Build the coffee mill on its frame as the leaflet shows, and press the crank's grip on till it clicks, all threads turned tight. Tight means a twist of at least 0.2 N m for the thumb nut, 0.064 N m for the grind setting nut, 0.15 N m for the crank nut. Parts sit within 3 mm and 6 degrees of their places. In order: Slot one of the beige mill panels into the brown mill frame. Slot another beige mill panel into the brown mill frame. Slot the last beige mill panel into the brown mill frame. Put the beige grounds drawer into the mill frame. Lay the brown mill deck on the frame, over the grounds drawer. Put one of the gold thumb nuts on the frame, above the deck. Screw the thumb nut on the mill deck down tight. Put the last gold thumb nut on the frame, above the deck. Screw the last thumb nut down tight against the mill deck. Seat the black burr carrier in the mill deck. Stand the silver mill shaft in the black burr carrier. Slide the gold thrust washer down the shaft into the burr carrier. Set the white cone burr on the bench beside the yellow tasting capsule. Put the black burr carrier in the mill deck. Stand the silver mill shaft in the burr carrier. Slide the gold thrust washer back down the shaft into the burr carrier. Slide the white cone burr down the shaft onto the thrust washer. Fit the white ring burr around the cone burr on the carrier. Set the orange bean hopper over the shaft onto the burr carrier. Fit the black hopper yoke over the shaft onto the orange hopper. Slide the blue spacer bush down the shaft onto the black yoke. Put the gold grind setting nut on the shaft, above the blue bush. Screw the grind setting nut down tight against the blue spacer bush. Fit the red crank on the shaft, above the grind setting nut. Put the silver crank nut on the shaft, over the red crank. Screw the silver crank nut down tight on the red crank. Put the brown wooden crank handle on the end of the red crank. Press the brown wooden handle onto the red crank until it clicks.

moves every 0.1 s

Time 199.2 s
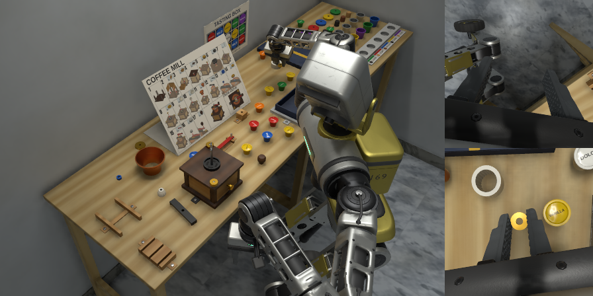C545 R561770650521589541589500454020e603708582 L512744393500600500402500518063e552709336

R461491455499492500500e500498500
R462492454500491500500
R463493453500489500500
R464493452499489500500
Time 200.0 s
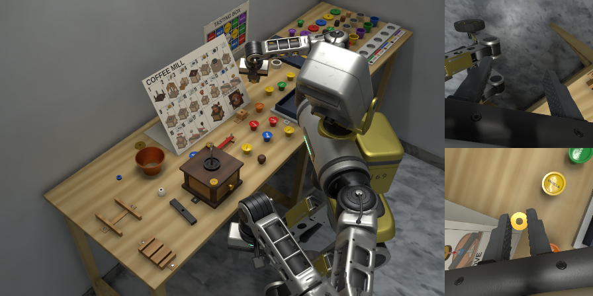C545 R529762609507589545599500485020e597706586 L512744393500600500402500518063e553709336

R469491449500487501500e473500510
R471491448500486500500e470503511
R472489448499486500500e463503510
R473489448499487500500e456503509
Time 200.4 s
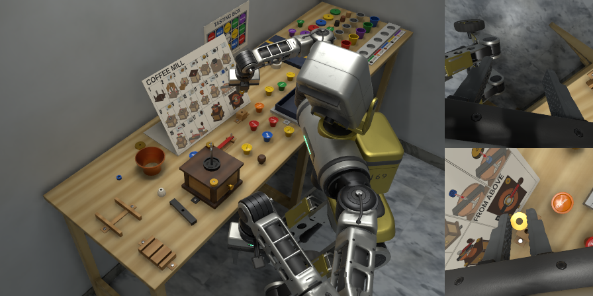C545 R515758587497589546600500506020e583707590 L512744393500600500402500518063e552709336

R474489447499487500500
R475487446500486500500
R477487446500486500500
R478487446500487500500
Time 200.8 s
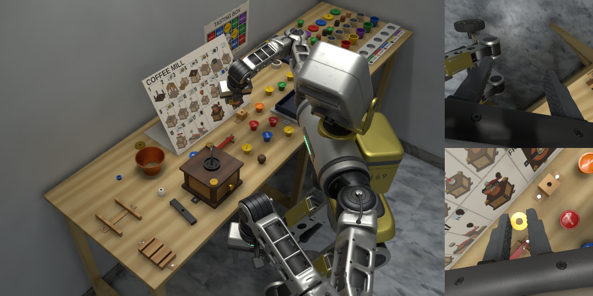C545 R504752563488589544597500526020e559708593 L512744393500600500402500518063e552709336

R480486445499488500500
R481485445499488500500e435493479 Le500500499
R483485444500488500500e438484473
R485484444500488500500e442477465
